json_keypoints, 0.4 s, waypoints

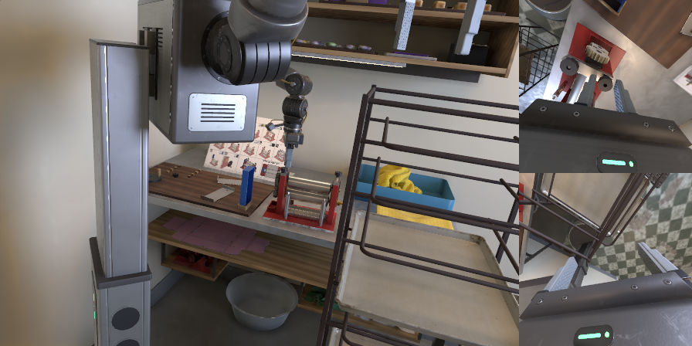R 300 -414 1450, 0 0 -100, 0 -100 0, 110. L 522 289 1017, 0 0 -100, 45 89 1, 33. Base. Camera -226 -862 1423, 46 83 -32, 89 -45 10
{"right": {"points": [300.4, -414.2, 1570.5, 300.4, -349.2, 1450.5, 300.3, -479.2, 1450.5]}, "left": {"points": [521.5, 288.9, 1137.1, 533.7, 313.0, 1017.3, 509.9, 265.9, 1017.0]}, "base": [0.0, 0.0, 0.000]}

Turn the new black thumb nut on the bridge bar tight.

{"right": {"points": [300.2, -414.2, 1570.4, 300.3, -349.1, 1450.4, 300.2, -479.1, 1450.4]}, "left": {"points": [521.9, 288.6, 1137.0, 519.6, 299.9, 1017.0, 524.2, 277.6, 1017.0]}, "base": [0.0, 0.1, 0.000]}
